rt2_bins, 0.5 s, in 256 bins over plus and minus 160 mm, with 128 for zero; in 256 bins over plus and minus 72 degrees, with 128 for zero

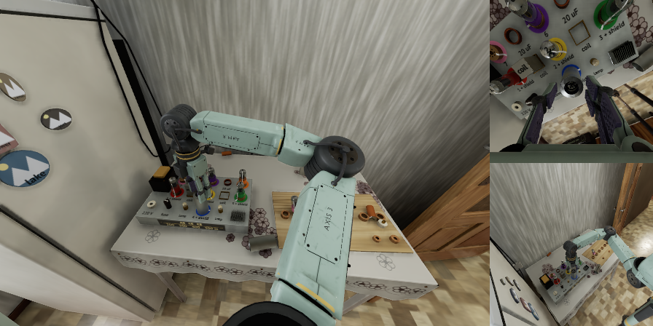R 533 302 157, 0 0 -100, -29 -96 0, 50. Base. Head 20 38. Camera 237 30 566, 74 27 -62, 34 -94 0

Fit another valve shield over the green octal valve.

0 130 122 159 128 129 127 143 128 128 128 128 128
